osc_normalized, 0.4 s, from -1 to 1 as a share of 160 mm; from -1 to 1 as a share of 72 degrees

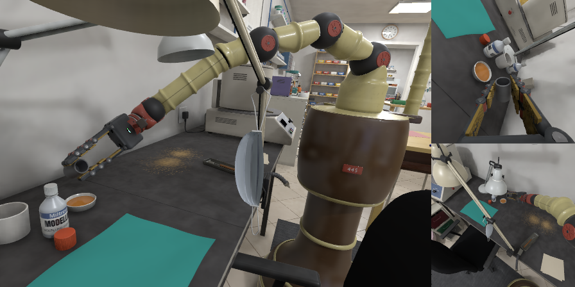R 711 -675 76, 90 -11 -42, 33 -45 83, 36. Camera 1088 -185 313, -90 -34 -28, -37 93 8

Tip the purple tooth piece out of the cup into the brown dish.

[0.028, 0.007, -0.005, -0.050, 0.026, 0.027, 0.61]
